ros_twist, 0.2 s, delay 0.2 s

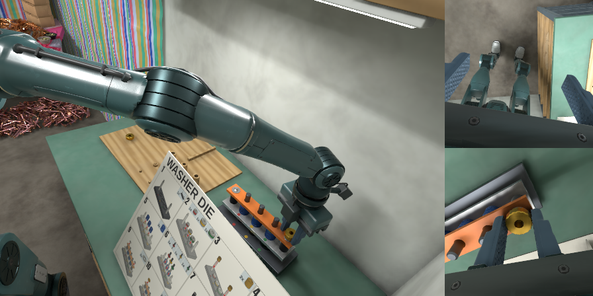R -157 -762 119, 0 0 -100, -99 -13 0, 30. L 457 -15 438, 0 0 -100, 0 -100 0, 110. Base. Camera -429 -430 637, 72 -33 -62, -33 -94 12

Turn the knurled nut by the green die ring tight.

right_twist: {linear: {x: 0.002, y: -0.001, z: 0.000}, angular: {x: -0.01, y: 0.00, z: 0.28}}
right_gripper: {position: 0.043}
left_twist: {linear: {x: 0.000, y: 0.000, z: 0.000}, angular: {x: 0.00, y: 0.00, z: 0.00}}
left_gripper: {position: 0.110}
cmd_vel: {linear: {x: 0.000, y: 0.000}, angular: {z: 0.00}}
